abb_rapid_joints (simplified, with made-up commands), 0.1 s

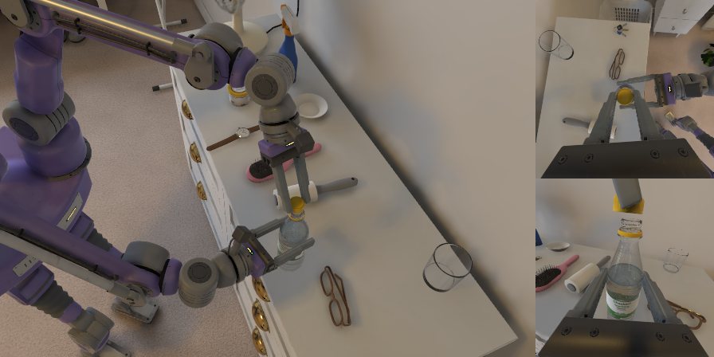R joints -14 37 132 80 44 90, 596 158 123, 51 84 -20, 86 -52 0, 59. L joints 4 16 88 18 62 137, 585 153 235, 36 -24 -90, -56 -83 0, 31. Torso joints 274. Camera 692 -288 885, -22 57 -79, 92 39 3
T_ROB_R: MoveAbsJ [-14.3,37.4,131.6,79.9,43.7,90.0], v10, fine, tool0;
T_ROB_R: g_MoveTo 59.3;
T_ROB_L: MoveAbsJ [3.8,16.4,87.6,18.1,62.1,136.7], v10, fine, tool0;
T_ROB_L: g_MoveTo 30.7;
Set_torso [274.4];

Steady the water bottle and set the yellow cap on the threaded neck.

T_ROB_R: MoveAbsJ [-14.4,37.4,131.7,79.7,43.7,90.0], v10, fine, tool0;
T_ROB_R: g_MoveTo 55.8;
T_ROB_L: MoveAbsJ [3.5,17.1,87.4,18.0,62.0,137.0], v40, fine, tool0;
T_ROB_L: g_MoveTo 22.8;
